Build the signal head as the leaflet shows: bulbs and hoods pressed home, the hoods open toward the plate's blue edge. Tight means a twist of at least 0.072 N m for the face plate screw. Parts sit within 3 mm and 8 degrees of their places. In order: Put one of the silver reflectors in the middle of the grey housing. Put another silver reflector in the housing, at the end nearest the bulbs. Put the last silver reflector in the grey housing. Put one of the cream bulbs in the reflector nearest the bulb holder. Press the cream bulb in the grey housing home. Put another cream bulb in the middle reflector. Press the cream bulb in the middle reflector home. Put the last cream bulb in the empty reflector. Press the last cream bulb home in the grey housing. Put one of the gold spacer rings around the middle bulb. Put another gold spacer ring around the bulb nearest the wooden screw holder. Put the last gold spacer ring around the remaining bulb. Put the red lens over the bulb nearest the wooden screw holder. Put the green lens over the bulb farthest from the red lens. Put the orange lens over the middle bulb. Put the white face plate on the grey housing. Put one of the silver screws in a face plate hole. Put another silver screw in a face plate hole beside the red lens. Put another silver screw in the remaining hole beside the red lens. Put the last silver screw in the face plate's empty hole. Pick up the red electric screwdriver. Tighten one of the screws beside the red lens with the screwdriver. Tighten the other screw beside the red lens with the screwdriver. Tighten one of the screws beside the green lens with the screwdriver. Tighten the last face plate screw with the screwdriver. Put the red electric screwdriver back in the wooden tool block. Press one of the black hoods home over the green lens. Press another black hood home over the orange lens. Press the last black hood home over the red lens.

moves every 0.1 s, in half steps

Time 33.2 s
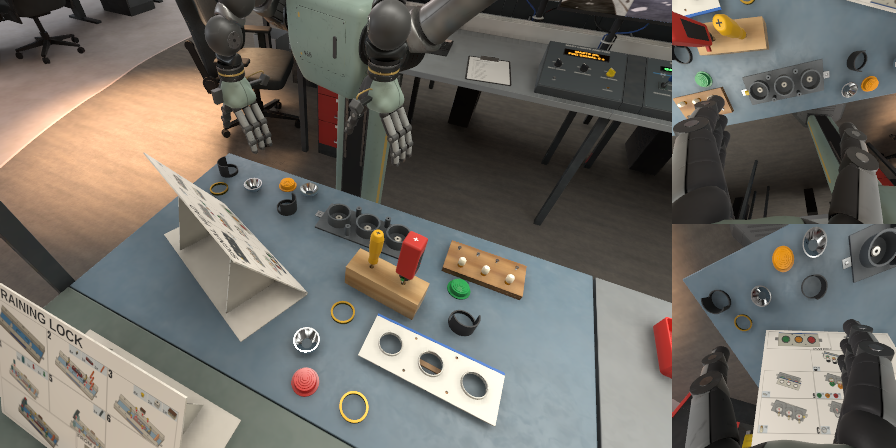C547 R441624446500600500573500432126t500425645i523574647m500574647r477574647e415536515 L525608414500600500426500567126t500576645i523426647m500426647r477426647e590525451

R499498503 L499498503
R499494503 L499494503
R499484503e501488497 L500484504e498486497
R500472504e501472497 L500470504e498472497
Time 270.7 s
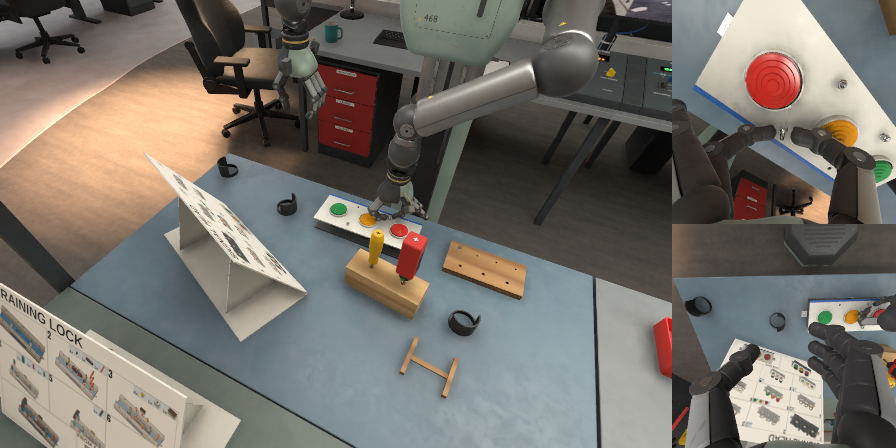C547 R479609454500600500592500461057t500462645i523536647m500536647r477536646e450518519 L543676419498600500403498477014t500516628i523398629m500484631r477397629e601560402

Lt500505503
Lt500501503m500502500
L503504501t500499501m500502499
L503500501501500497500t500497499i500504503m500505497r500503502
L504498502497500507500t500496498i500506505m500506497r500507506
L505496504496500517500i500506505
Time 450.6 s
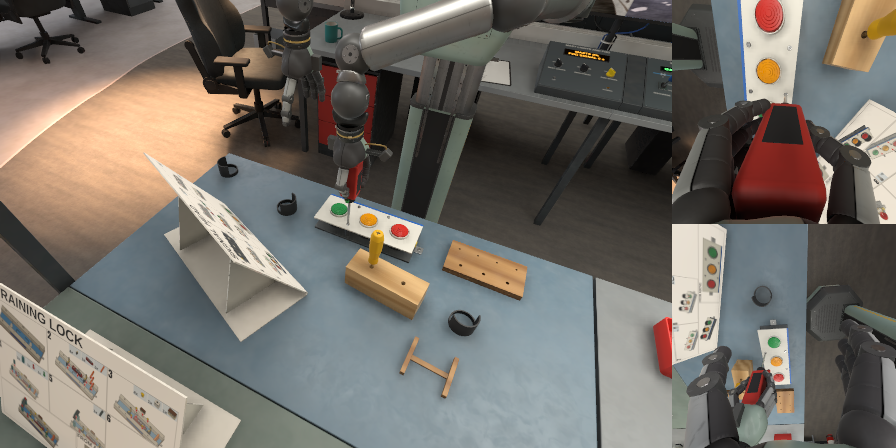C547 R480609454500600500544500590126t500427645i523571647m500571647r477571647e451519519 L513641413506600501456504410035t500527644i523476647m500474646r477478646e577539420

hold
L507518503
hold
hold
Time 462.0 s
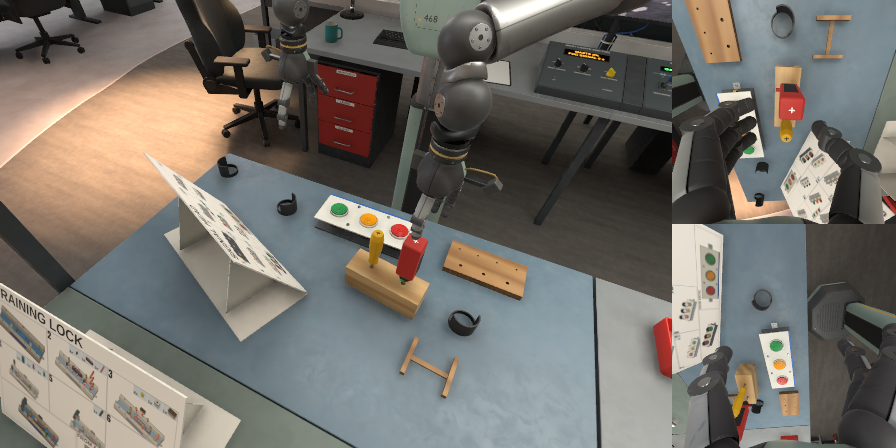C547 R477613455501600500550499587121t500430646i523602629m500568647r477602630e449521520 L549617364500600499444500417065t500542645i523460647m500460647r477459647e611526403

R456562521500550500500t500510499m500490500 L579486542e589476486
R443574526500566500500t500508499m500490500 L593484550
R432576531498576501500t500507499m500489500 L602482556
R424574534498584501500t500506500m500489500e486544535 L607482557e609468511
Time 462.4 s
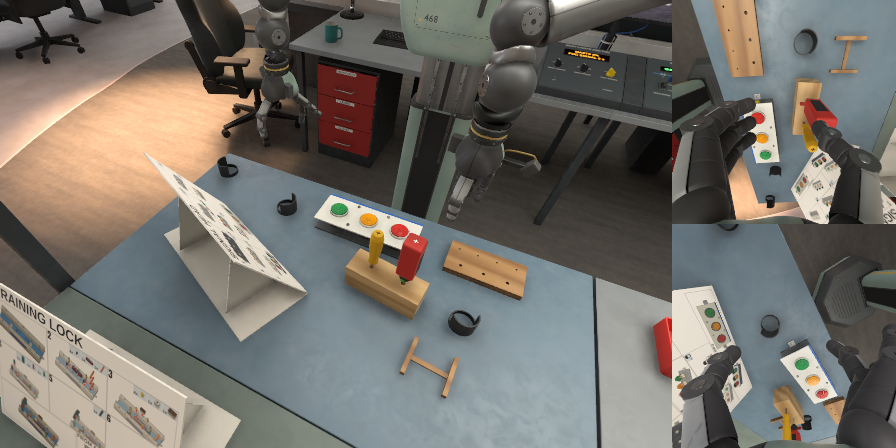C547 R464629461501600500584499554099t500440645i523602629m500556647r477602630e445532527 L568614374500600499444499417065t500542645i523460647m500460647r477459647e635521401

R424566534500586500500t500507500m500488500 L607484557e603468520
R424558534500586500500t500507500m500495500 L606484558e602484523
R420552534501588502500t500508500m500495500e493548533 L606486556
R415542535501586502500t500508500m500496500e495542529 L593486550
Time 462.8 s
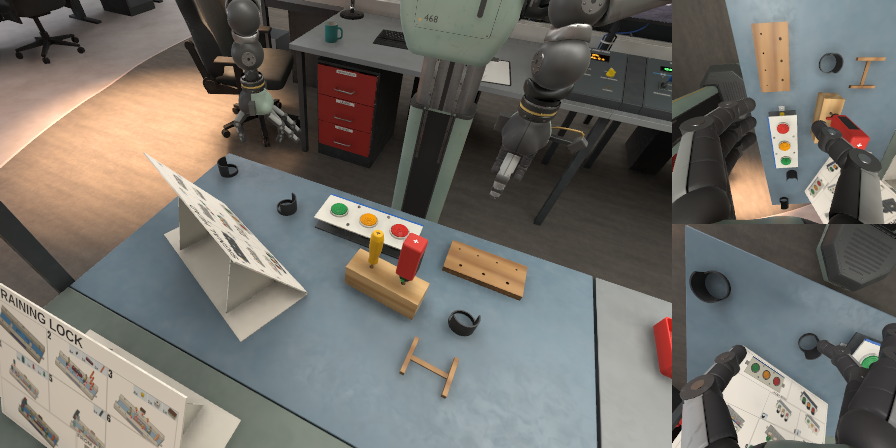C547 R447643468501600500599499490082t500447645i523602629m500547647r477602630e444541536 L591611387499600499444499417065t500542645i523460647m500460647r477459647e660517406

R414538536500586500500t500509500e498528530 L579488542
R408536537498586501500t500501500i500499501m500494500r500499500 L560492531
R405536541501586502500t500498500i500500501m500499500r500501500 L542494521499500498500
R404540539500580500500t500500499 L519496512
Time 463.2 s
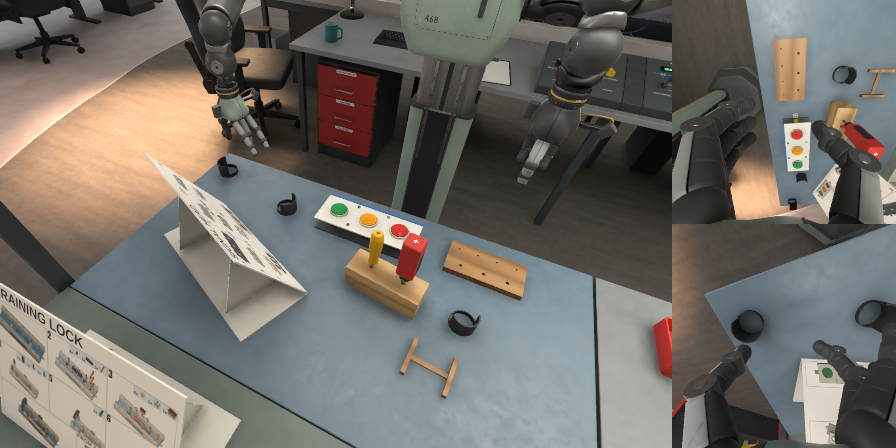C547 R426651477501600500572500430073t500451645i523602629m500541647r477601630e443547541 L604609394499600499444499417065t500542645i523460647m500460647r477459647e674518411

R410548538500572500500t500504500
R431554530501558502500t500504500m500496500r500500501 L501500502502500499500
R455556519499542503500t500508500i500496503m500487499r500496503 L503498501
R482548509498524501500t500502500i500500499m500501500r500500501
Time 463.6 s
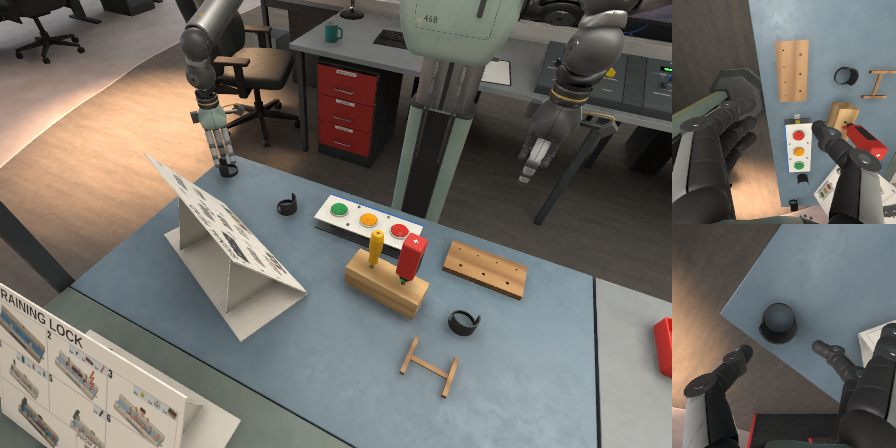C547 R410663484501600500534500406066t500454645i523602630m500538647r477602630e443552538 L605609394500600500444500417065t500542645i523460647m500460647r477459647e674518411

R498536504i500501499r500501499
R503516501
hold
hold
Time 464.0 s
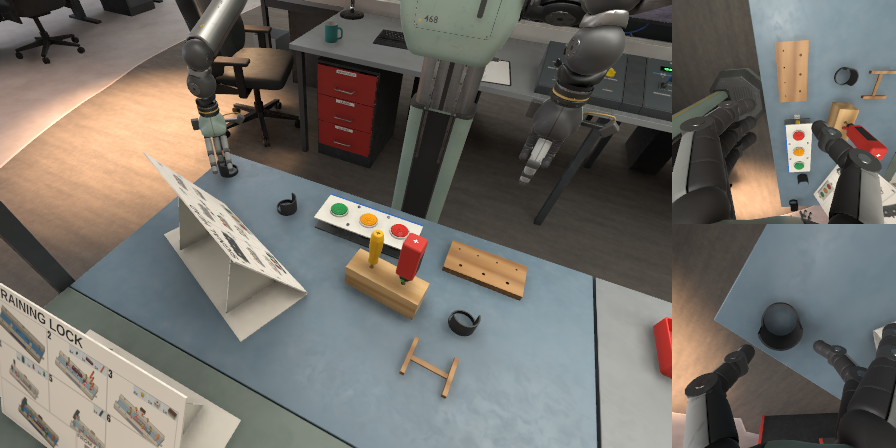C547 R409668485500600500530499405069t500456645i523603629m500542647r477602629e443554536 L605609394500600500444500417065t500542645i523460647m500460647r477459647e674518411

hold
R503498501
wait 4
R506496501
hold
hold
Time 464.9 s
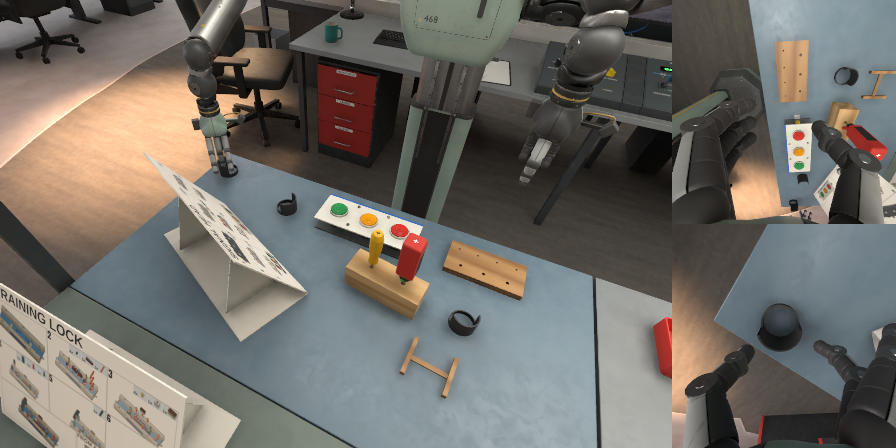C547 R410668484500600500530499405069t500456645i523603629m500543647r477602629e443554537 L605609394500600500444500417065t500542645i523460647m500460647r477459647e674518411

hold
R506516506500498500500
R508536512500494500500
R506544510500494500500e502526489
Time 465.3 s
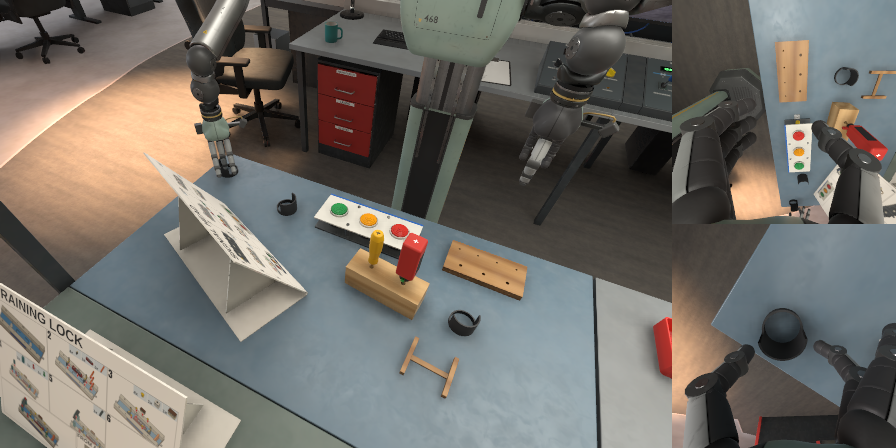C547 R410673486501600500532500405069t500456645i523603629m500543647r477603629e443556536 L605609394500600500444500417065t500542645i523460647m500460647r477459647e674518411

R505540504500496500500
R502526503
hold
hold
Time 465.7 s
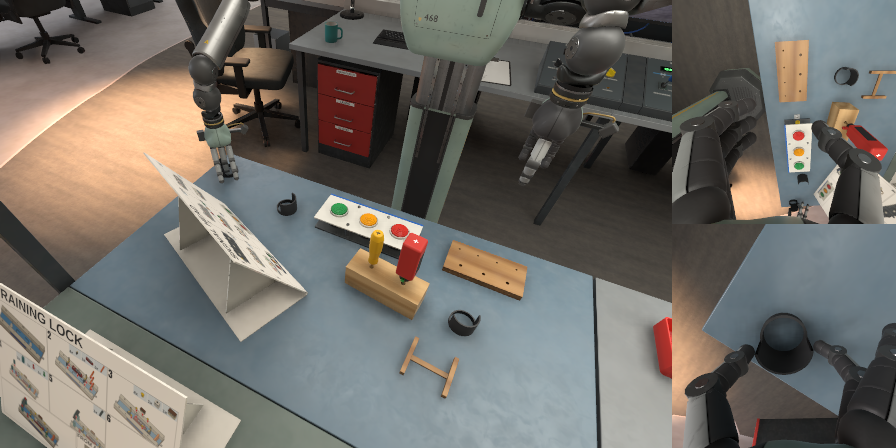C547 R410679486501600500534500406069t500456645i523603629m500543647r477603629e443559534 L605609394500600500444500417065t500542645i523460647m500460647r477459647e674518411

hold
Rt500503500m500497500
R503498501t500505500m500495500
hold
Rt500505500m500495500
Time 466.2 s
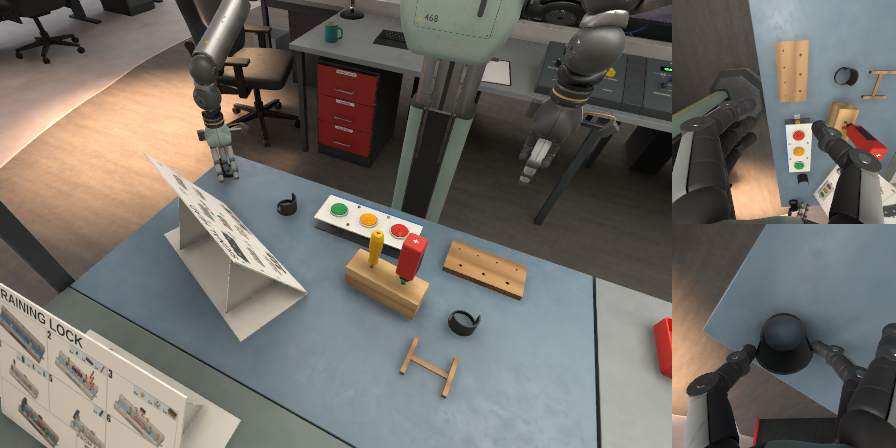C547 R411679486501600500534500406063t500459645i523603629m500539647r477603629e443559534 L605609394500600500444500417065t500542645i523460647m500460647r477459647e674518411

Rt500505500m500495500
Rt500505500m500495500
Rt500506499i500499501m500490498r500499501
Rt500522495i500495504m500467490r500496504
Rt500535488i500494505m500449476r500494505
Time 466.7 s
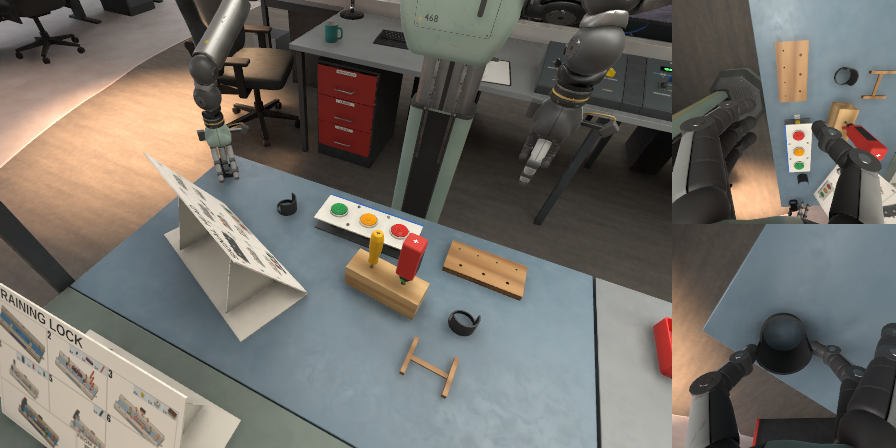C547 R411679486501600500534500406056t500462645i523602629m500536647r477602629e443559534 L605609394500600500444500417065t500542645i523460647m500460647r477459647e674518411

Rt500540484i500494505m500445470r500494505
Rt500542483i500494505m500444469r500494505
Rt500541484i500494505m500444470r500494505
Rt500540484i500493505r500493505
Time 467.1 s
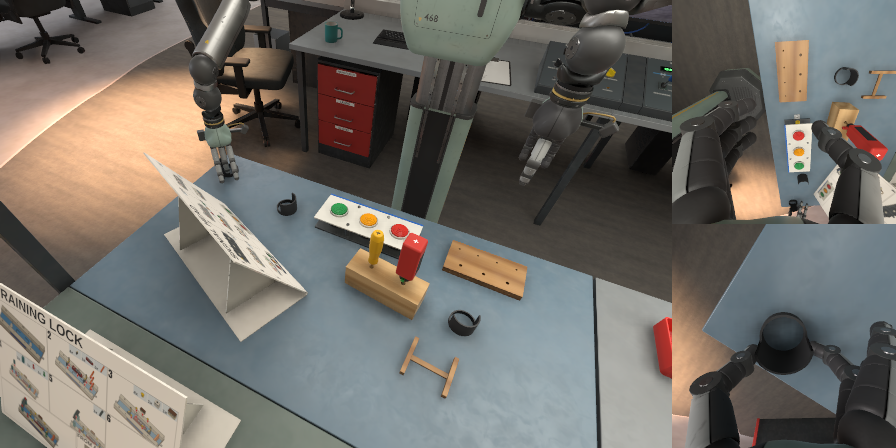C547 R411679486501600500534500406053t500464644i523595635m500534646r477596635e443559534 L605609394500600500444500417065t500542645i523460647m500460647r477459647e674518411

Ri500493504
hold
R503486501i500494503r500496503
R504468500i500493504r500495503
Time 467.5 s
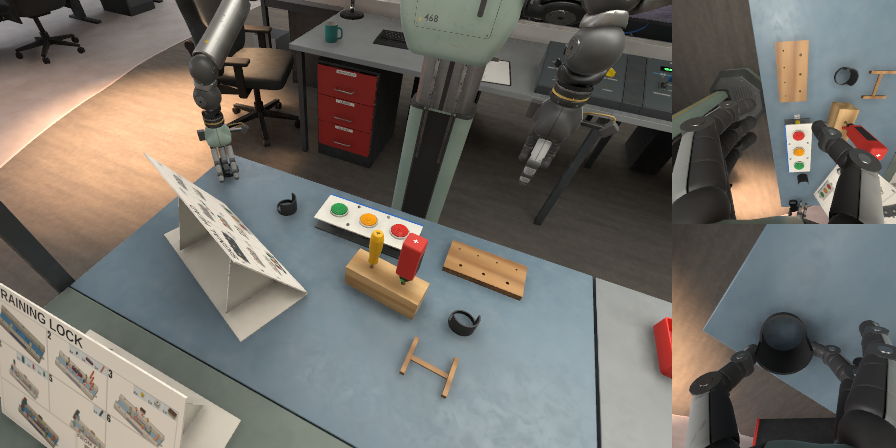C547 R411678486501600500534500406053t500464644i523587640m500534646r477589640e443559535 L605609394500600500444500417065t500542645i523460647m500460647r477459647e674518411

R516456492498496501500
R538454481501492502500i500494503r500499500
R563456465501488502500r500499500
R587460450500484500500i500497501r500498501 L503500501
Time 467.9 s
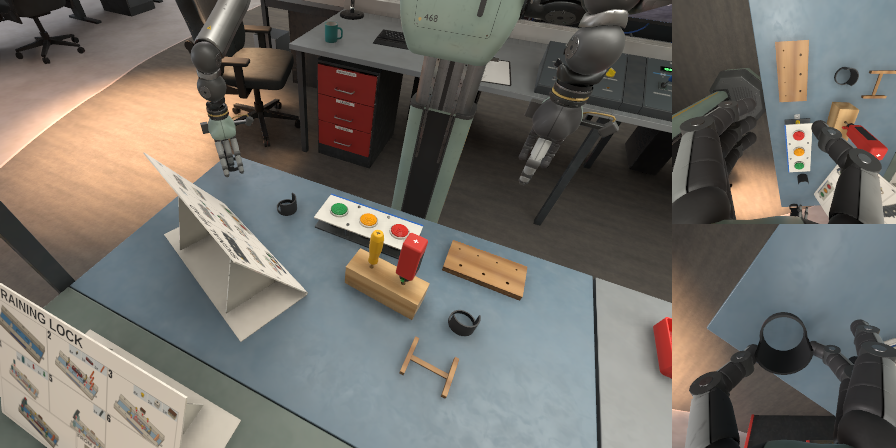C547 R418669481500600500539500408053t500464644i523580644m500534646r477585642e443555538 L605609394500600500444500417065t500542645i523460647m500460647r477459647e674518411

R601464443500480500500i500498501r500496502
R605468438500476500500e499490461
R608472439502474499500e501488445
R608474439502472499500r500497501e503488434
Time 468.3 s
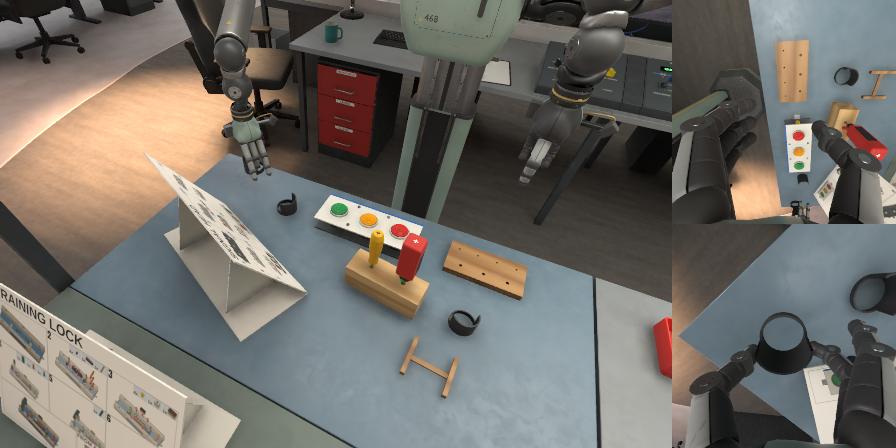C547 R440662467500600500555500416053t500464644i523578645m500534646r477582644e443553531 L605609394500600500444500417065t500542645i523460647m500460647r477459647e674518411

R610476438499472498500e505488430
R608476439499472498500
R608476439500472500500r500498501
R608476439500472500500
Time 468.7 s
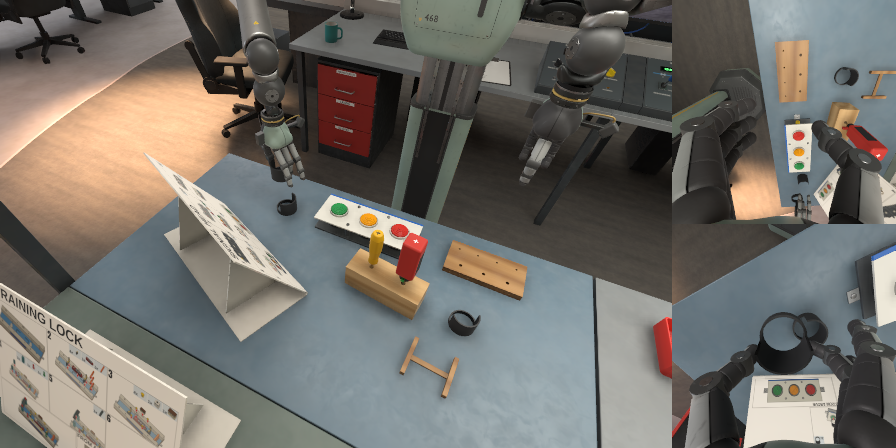C547 R464657453500600500572500430053t500464644i523578645m500534646r477579645e445551515 L605609394500600500444500417065t500542645i523460647m500460647r477459647e674518411

R608476439499472498500
R608478439499474498500e537488405
R608484439500476500500
R605488441500478500500
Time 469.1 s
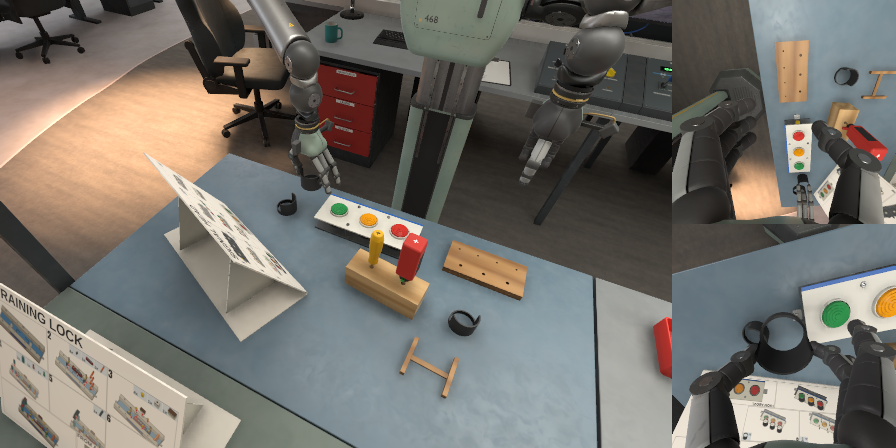C547 R484653440500600500583500444053t500464644i523578645m500534646r477578645e452549495 L605609394500600500444500417065t500542645i523460647m500460647r477459647e674518411

R593500448500482500500
R572516461500486500500
R548528474499492498500
R523532488499496498500
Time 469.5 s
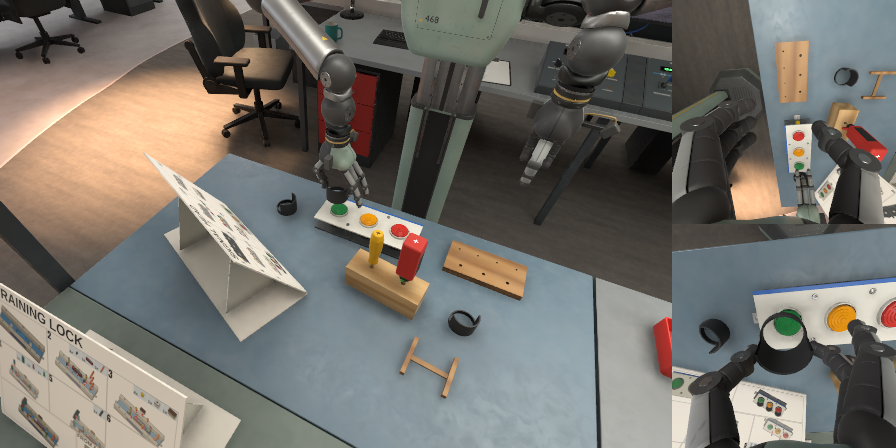C547 R504656428500600500589500455053t500464644i523578645m500534646r477578645e462552480 L606609394500600500444500417065t500542645i523460647m500460647r477459647e674518411

R503526498
R499512503
hold
R499498503
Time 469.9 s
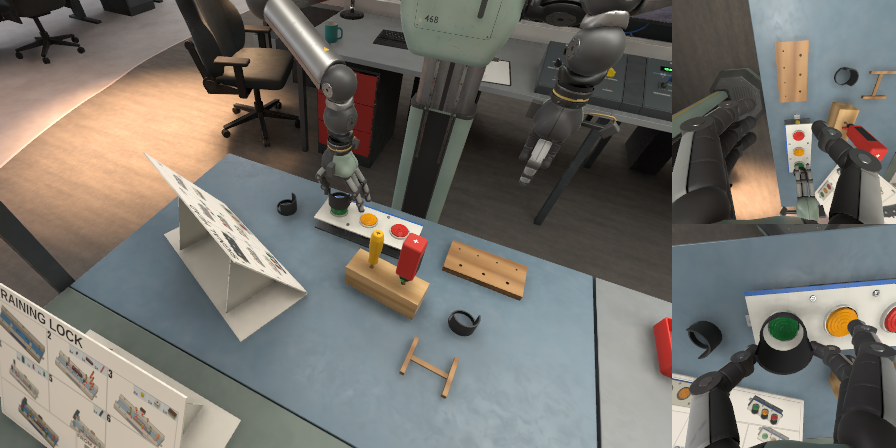C547 R504659428500600500590500456053t500464644i523578645m500534646r477578645e463555479 L605609394500600500444500417065t500542645i523460647m500460647r477459647e674518411

hold
hold
hold
R495500503
hold
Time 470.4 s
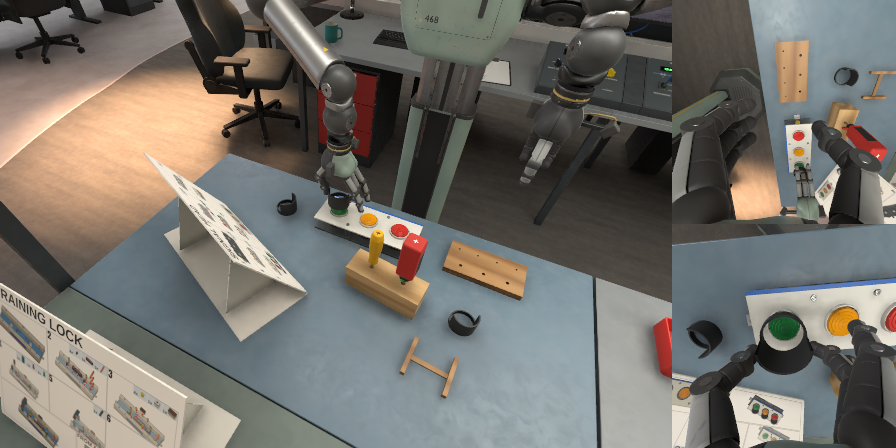C547 R504660428500600500590500456053t500464644i523578645m500534646r477578645e463555479 L605609394500600500444500417065t500542645i523460647m500460647r477459647e674518411

hold
hold
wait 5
R502508503
R504518502501502497500
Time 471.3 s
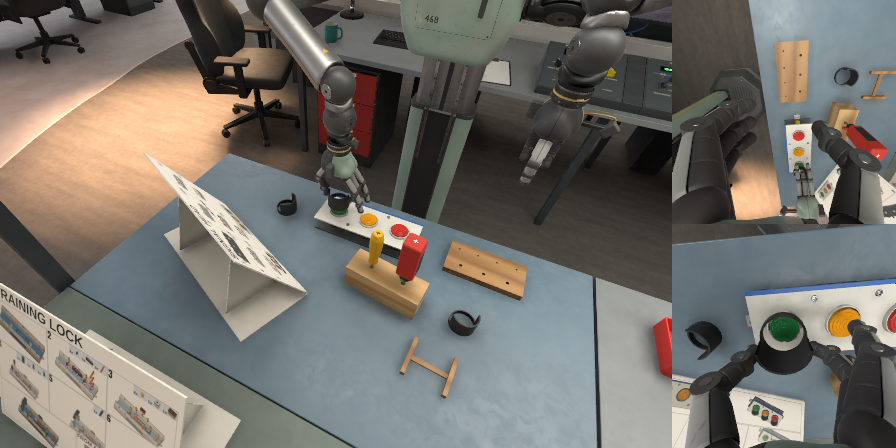C547 R504661428501600500590499456053t500464644i523578645m500534646r477578645e463555479 L605609394500600500444500417065t500542645i523460647m500460647r477459647e674518411

R503520501
R501518502e506506494
R499516503
R501512502
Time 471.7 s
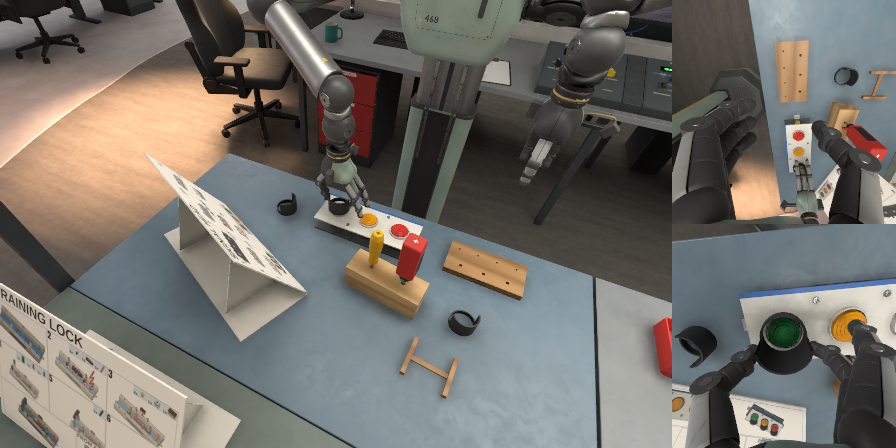C547 R504665428501600500589499455053t500464644i523578645m500534646r477578645e463557478 L605609394500600500444500417065t500542645i523460647m500460647r477459647e674518411

R501510502
R499508503
R499510503
R501510502
